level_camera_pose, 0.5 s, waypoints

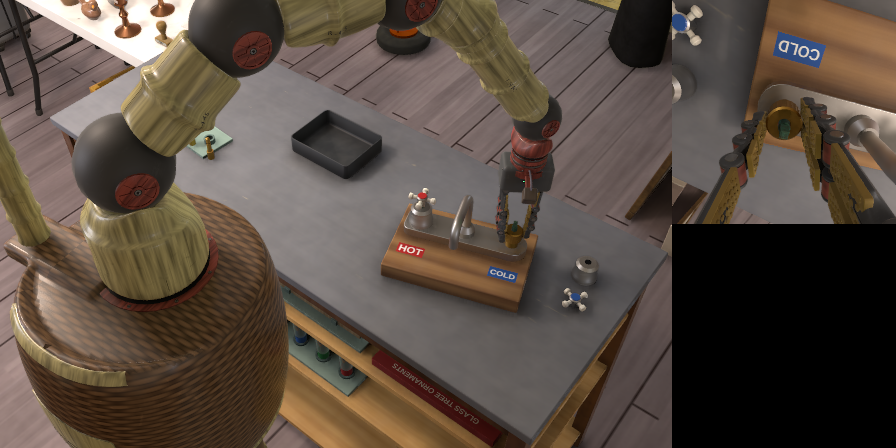R 311 1071 1008, 0 100 1, -100 0 8, 34. Base. Camera 1178, -3 72 69, 100 4 0
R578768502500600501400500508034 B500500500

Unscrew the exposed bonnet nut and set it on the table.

R578767502500600500451500413029
